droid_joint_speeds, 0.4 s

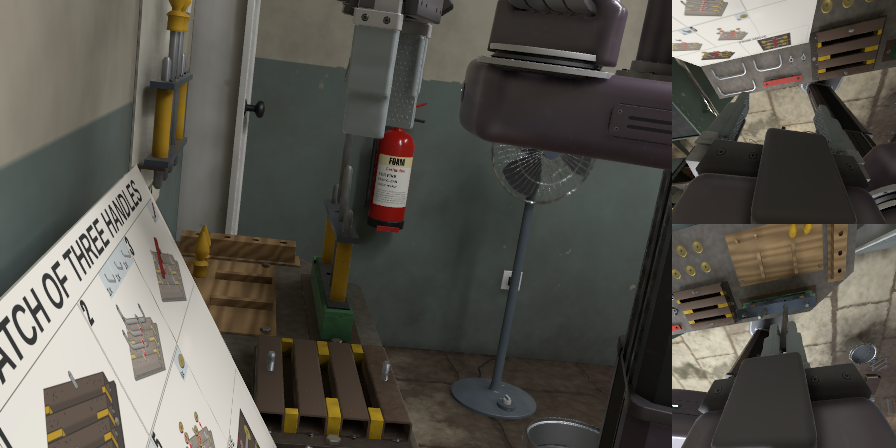R joints -15 -4 27 129 4 18 -11, 329 -112 342, 17 6 -98, 38 -93 0, 12. L joints 65 8 8 140 1 23 -66, 164 409 337, 1 0 -100, 0 -100 0, 94. Torso joints 935. Camera 33 987 386, 25 -94 -23, -95 -29 13

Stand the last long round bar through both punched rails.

[-0.02, 0.06, 0.05, -0.02, 0.01, -0.09, 0.01, 1.00, 0.00, 0.00, 0.00, 0.00, 0.00, 0.00, 0.00, 0.00, 0.000]
